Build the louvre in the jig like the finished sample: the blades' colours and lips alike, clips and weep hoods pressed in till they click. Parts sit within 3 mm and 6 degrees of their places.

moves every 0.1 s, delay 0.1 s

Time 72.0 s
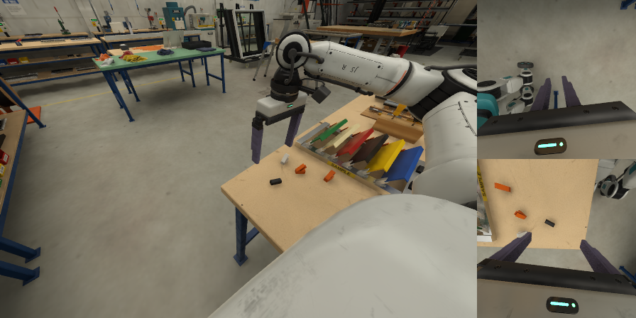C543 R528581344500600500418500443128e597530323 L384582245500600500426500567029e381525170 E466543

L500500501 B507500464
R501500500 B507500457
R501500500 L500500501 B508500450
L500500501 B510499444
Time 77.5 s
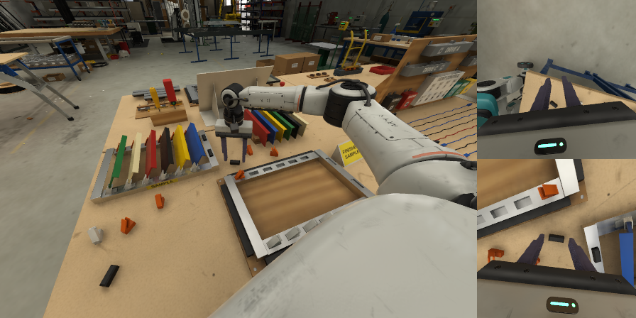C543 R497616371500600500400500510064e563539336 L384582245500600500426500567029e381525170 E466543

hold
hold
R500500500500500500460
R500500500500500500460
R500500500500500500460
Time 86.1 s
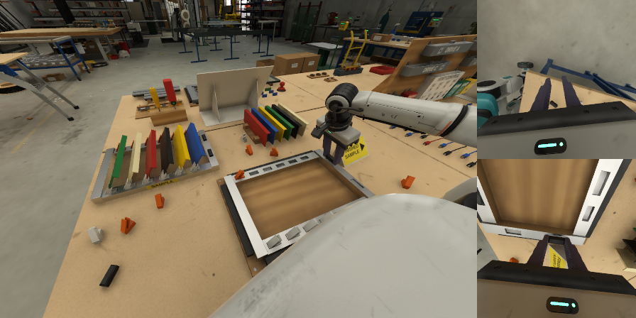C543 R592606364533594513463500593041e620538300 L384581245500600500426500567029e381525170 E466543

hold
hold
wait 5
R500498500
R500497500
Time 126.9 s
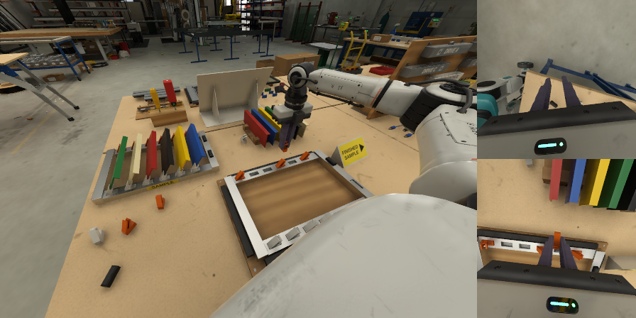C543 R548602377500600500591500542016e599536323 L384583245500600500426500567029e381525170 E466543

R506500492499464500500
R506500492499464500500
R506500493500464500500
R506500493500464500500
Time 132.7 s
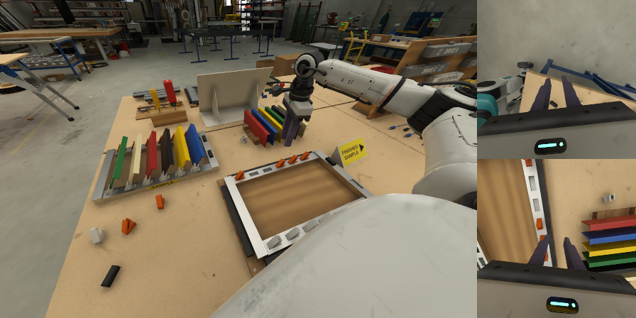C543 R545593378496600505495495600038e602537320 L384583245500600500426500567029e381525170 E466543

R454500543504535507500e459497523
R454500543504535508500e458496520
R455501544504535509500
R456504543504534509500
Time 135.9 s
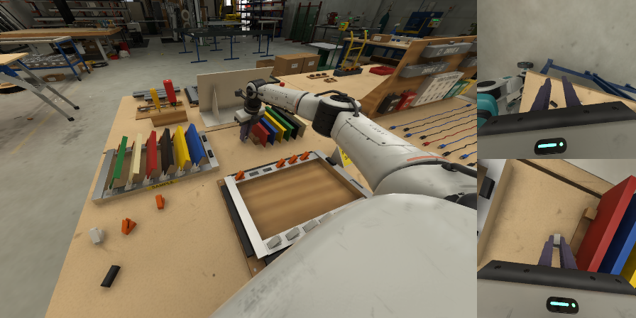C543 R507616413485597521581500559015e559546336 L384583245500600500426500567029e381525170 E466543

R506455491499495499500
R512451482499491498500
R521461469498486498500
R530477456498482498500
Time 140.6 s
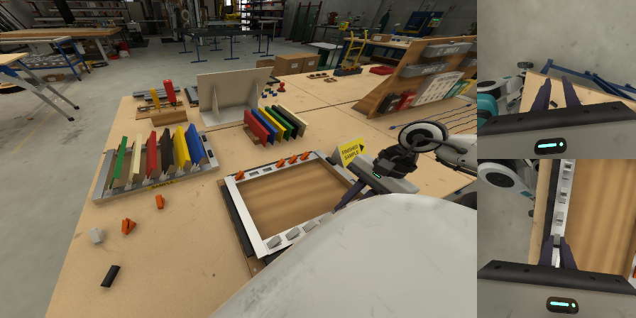C543 R578611310477597490463500593015e631540252 L384583245500600500426500567029e381525170 E466543

hold
hold
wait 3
R500501501
R500503501501501499514
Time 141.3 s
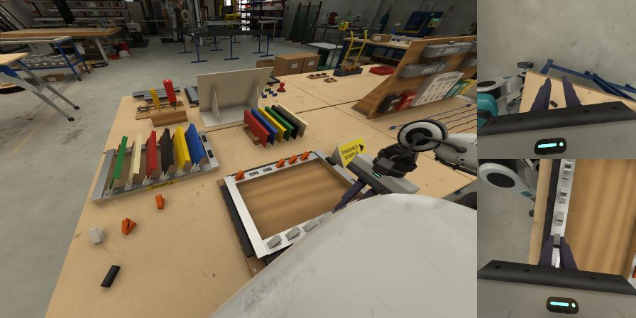C543 R578611310477597490462501593015e631540252 L384583245500600500426500567029e381525170 E466543

hold
hold
hold
R501501499500500499500
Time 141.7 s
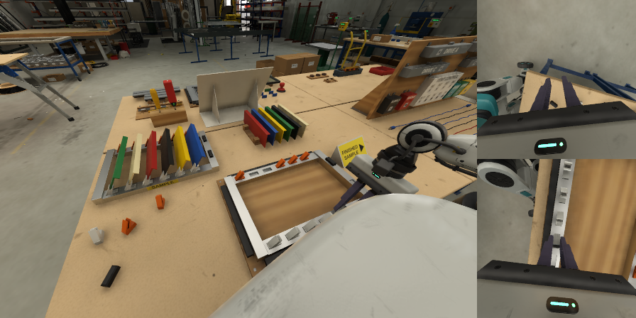C543 R578612310477597491463500593028e632540252 L384583245500600500426500567029e381525170 E466543

hold
hold
R500500500
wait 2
R500488500
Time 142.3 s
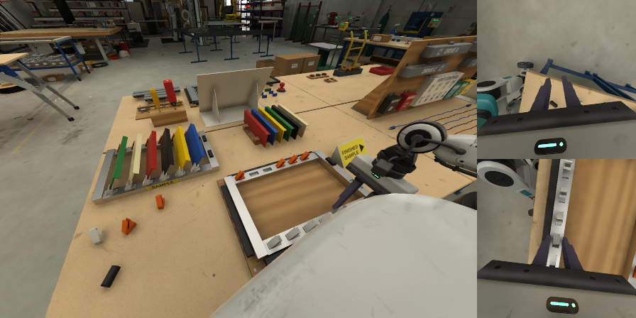C543 R579612310478597491463500593029e632540252 L384583245500600500426500567029e381525170 E466543

R498476501
R486474507500499500500
R471479515501497500509
R457487524502492500500e499501555
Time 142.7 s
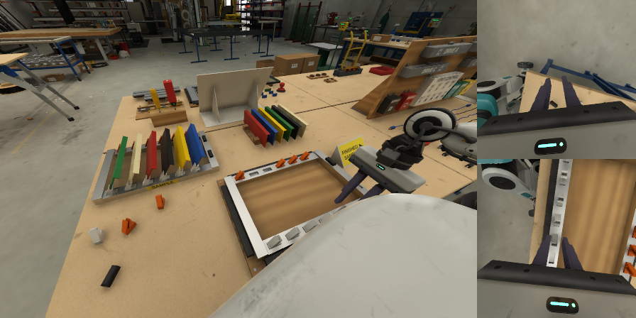C543 R576604311478597490462501593030e632539255 L384583245500600500426500567029e381525171 E466543

R448495528503487499500e493502570
R444499529505484499500
R443500527505482499500
R442500524505481499500
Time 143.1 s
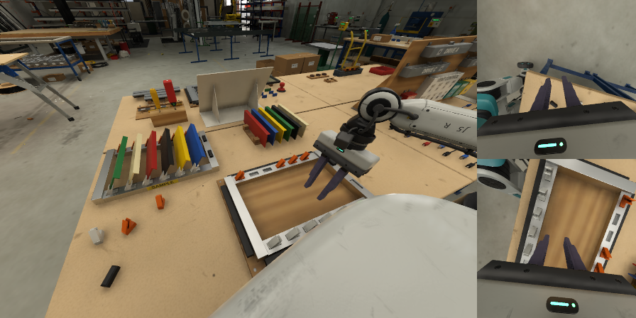C543 R555600322481598491447497585038e628538283 L384583245500600500426500567029e381525170 E466543

R440501520505481499500
R439501516505481499500
R438500512505480499500
R438500510505480499500e443496546 Le500500500
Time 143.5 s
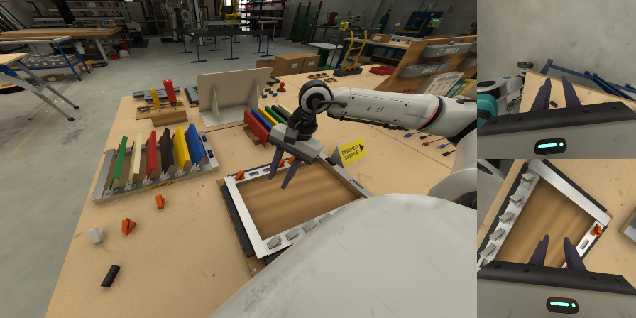C543 R529601331486599493425494565038e610537313 L384583245500600500426500567029e381525170 E466543

R438500509505481499500
R438500507504481499500
R438501502504480498500
R438501498504480498500
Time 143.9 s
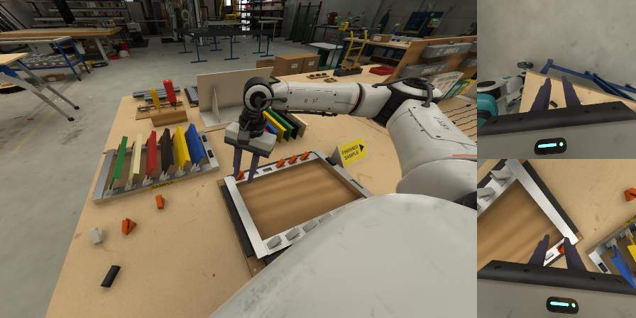C543 R502600335491599495409493540038e583536331 L384583245500600500426500567029e381525170 E466543

R438500494503480499500
R438500490503480498500e432494504
R439500488503480498500
R439500487503481498500
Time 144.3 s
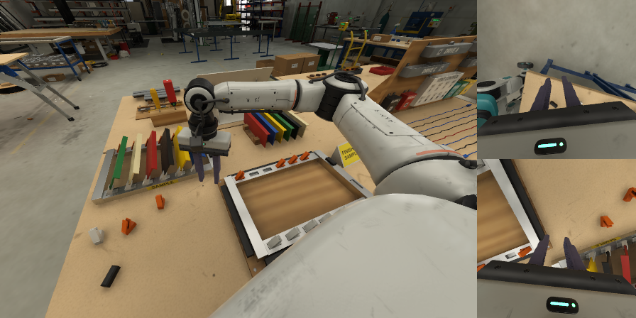C543 R474600332496600497401496510038e552534336 L384583245500600500426500567029e381525170 E466543

R439501488502482499500
R440503488502485499500
R444505489501490499500
R460510492501495500500
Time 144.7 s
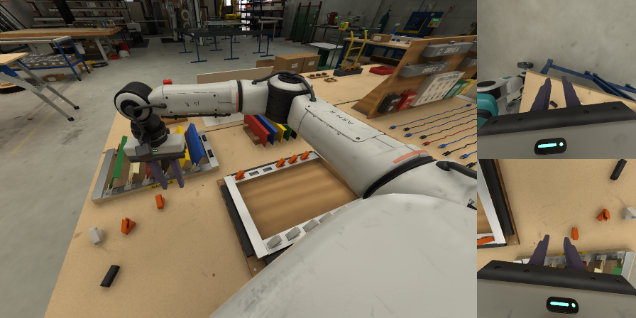C543 R448600325500600499401500484038e523534330 L384582245500600500426500567029e381525170 E466543

R478515497
R491511501
hold
hold
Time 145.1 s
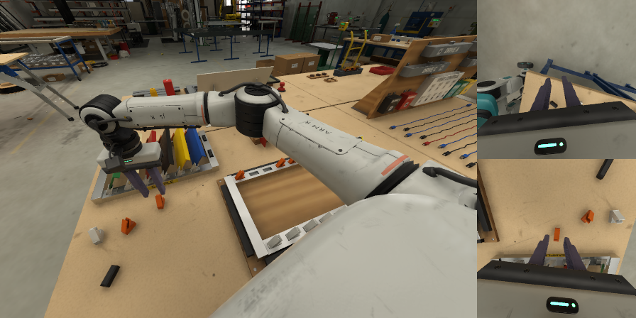C543 R436605323501600500402501479038e510536323 L384582245500600500426500567029e381525170 E466543

hold
hold
hold
hold
R501513500500499500500
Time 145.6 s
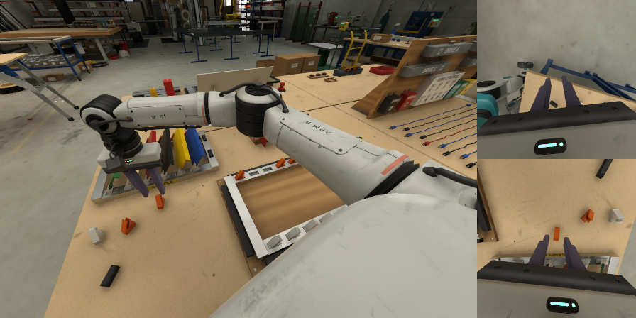C543 R436605323500600500402500479038e511536323 L384582245500600500426500567029e381525170 E466543

R501526500
R501530500
R500524500
R500514499
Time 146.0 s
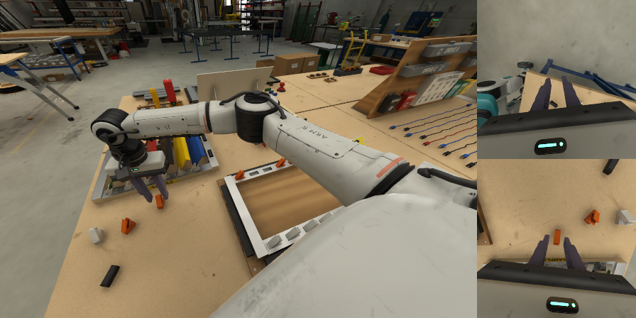C543 R436614323500600500402500479038e511541323 L384582245500600500426500567029e381525170 E466543

hold
hold
R500500500500500500462
hold
hold
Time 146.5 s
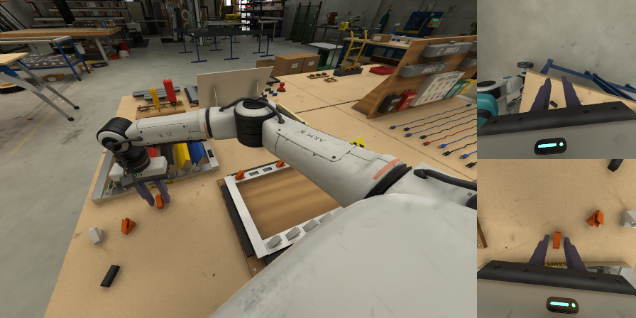C543 R436617323500600500402500479038e510542323 L384582245500600500426500567029e381525170 E466543

hold
hold
hold
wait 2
R500484500500501500500
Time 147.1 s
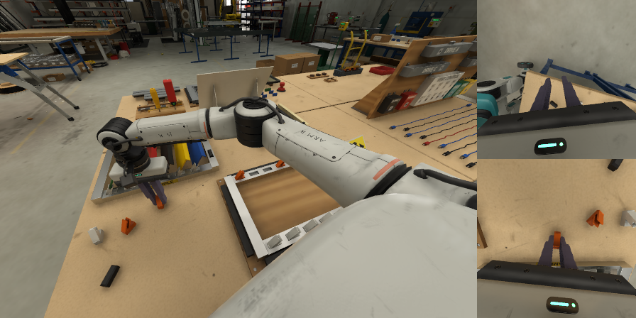C543 R436617323500600500402500479016e510542323 L384582245500600500426500567029e381525170 E466543

R502467501500502500500
R511454504500508500500
R522451508499515500500
R538462514499521500500
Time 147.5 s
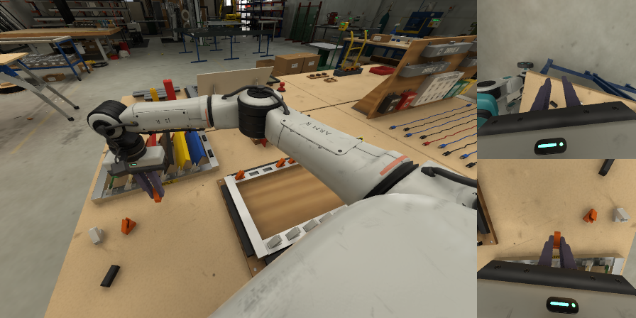C543 R438605324500600501401500484015e513536325 L384582245500600500426500567029e381525170 E466543

R552479518499524499500
R559492520499525499500
R561497521500526499500
R561500521500526499500
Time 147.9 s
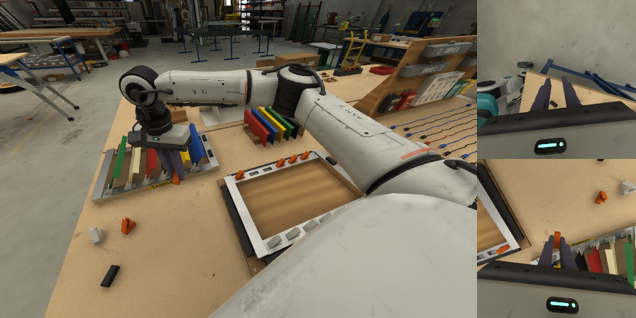C543 R458594331499600500402499518015e533531333 L384582245500600500426500567029e381525170 E466543

R561501522499526499500
R561501522499526499500e559499500
R562501522499526499500
R561501521500526499500
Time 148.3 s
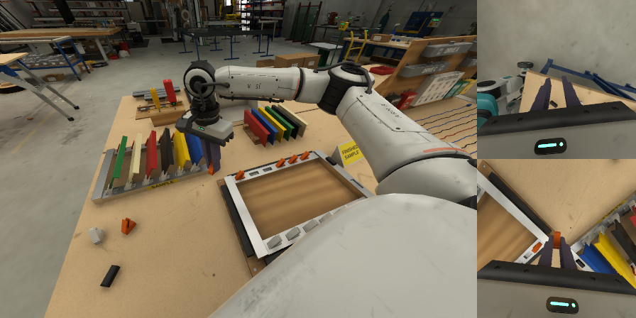C543 R485594340499600500416499555015e560531336 L384583245500600500426500567029e381525170 E466543

R561501521500526499500
R560501521500525499500
R559504521500524500500
R552516519500519500500
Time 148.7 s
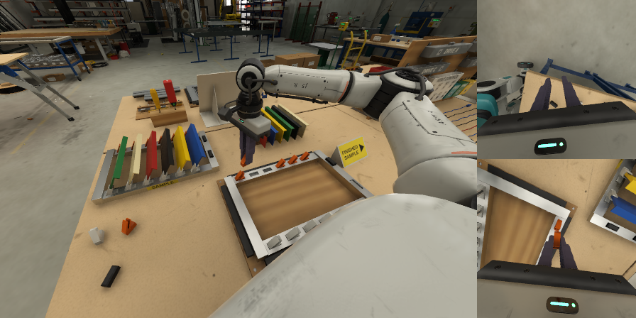C543 R511594350500600500444499583015e584533331 L384583245500600500426500567029e381525170 E466543

R542526515499513499500
R525528509500507499500
R509524503
R501514500
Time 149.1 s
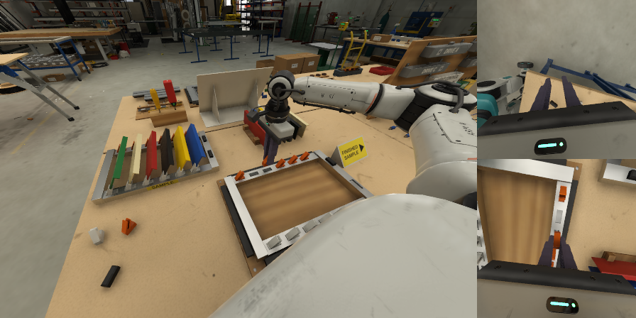C543 R529604356500600500463500593015e597537324 L384583245500600500426500567029e381525170 E466543

hold
hold
R500500500
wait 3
R500502499499500499500
